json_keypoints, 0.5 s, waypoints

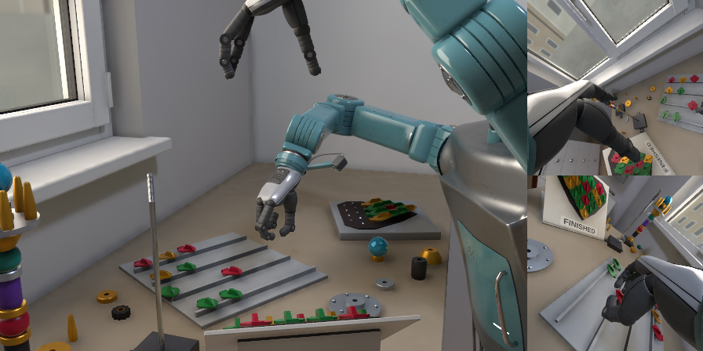R 540 -117 79, 3 9 -100, 71 70 9, 9, tips 18 30 107, 18 64 108, 6 43 74. L 561 87 416, 0 0 -100, -100 0 0, 96, tips 15 12 123, 21 -106 124, 4 -106 125. Base. Camera 618 846 464, -5 -96 -26, -100 6 -1
{"right": {"points": [537.1, -128.8, 198.8, 529.9, -127.7, 78.2, 550.6, -107.3, 80.7], "thumb": [17.8, 29.6, 106.5], "index": [18.0, 64.3, 107.7], "middle": [6.4, 43.2, 74.0]}, "left": {"points": [560.7, 86.9, 535.8, 502.7, 87.0, 415.8, 618.7, 87.1, 415.8], "thumb": [15.2, 12.0, 123.1], "index": [21.2, -105.7, 124.2], "middle": [4.1, -106.2, 125.3]}, "base": [0.0, 0.0, 0.000]}

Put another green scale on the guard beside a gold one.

{"right": {"points": [619.8, -52.1, 180.3, 614.0, -50.1, 59.6, 638.5, -34.6, 62.1], "thumb": [17.7, 29.3, 106.7], "index": [18.0, 64.4, 107.6], "middle": [6.4, 43.1, 73.7]}, "left": {"points": [560.7, 87.1, 535.6, 502.7, 87.0, 415.6, 618.7, 87.1, 415.6]}, "base": [0.0, 0.1, 0.000]}
